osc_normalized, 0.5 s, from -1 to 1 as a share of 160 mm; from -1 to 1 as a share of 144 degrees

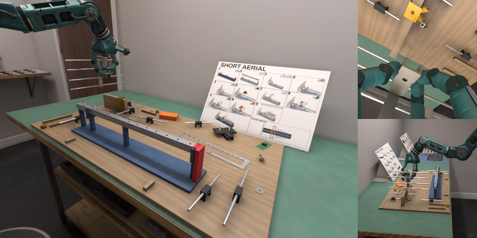R 579 -92 193, 1 26 -97, -100 2 -1, 14, tips 0 -33 152, 5 3 150, -5 3 151. Base. Camera 110 -785 315, 78 49 -38, 55 -83 5

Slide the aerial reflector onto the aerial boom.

[-0.685, -0.435, 0.001, 0.009, 0.003, 0.000, 0.68, 0.000, 0.000, 0.000, 0.000, 0.000, 0.000, 0.000, 0.000, 0.000, 0.000, 0.000, 0.000]
